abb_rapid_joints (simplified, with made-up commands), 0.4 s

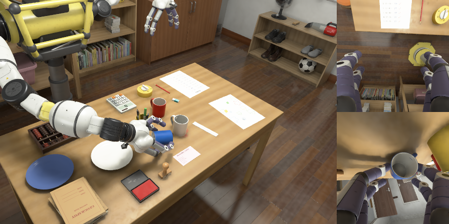R joints 74 7 -65 39 -69 62 45, 991 76 59, 13 81 -58, -89 35 29, 72, tips 30 -17 236, 29 80 234, -29 81 235, -29 -36 235. L joints 35 129 -21 128 -54 85 -72, 335 647 304, 0 0 -100, 0 -100 0, 202, tips 29 117 235, 29 -117 234, -29 -117 234, -29 117 234. Torso joints 515. Camera 1669 -660 1020, -53 59 -61, 69 72 9
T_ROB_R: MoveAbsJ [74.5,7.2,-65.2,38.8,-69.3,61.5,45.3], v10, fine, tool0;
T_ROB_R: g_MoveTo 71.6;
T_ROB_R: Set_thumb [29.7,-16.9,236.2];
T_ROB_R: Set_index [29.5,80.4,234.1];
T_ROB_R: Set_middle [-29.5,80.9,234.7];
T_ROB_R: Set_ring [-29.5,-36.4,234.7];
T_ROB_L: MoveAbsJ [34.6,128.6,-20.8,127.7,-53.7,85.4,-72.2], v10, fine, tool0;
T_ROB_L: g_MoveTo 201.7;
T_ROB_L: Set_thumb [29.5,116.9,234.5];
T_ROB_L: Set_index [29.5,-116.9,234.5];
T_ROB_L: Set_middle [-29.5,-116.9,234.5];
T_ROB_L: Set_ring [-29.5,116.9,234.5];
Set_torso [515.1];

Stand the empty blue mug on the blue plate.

T_ROB_R: MoveAbsJ [74.9,7.5,-65.2,39.2,-69.3,61.8,46.0], v20, fine, tool0;
T_ROB_R: g_MoveTo 56.6;
T_ROB_R: Set_thumb [29.5,1.4,228.6];
T_ROB_R: Set_index [29.5,56.2,233.8];
T_ROB_R: Set_middle [-29.5,80.6,234.0];
T_ROB_R: Set_ring [-29.5,-36.3,234.8];
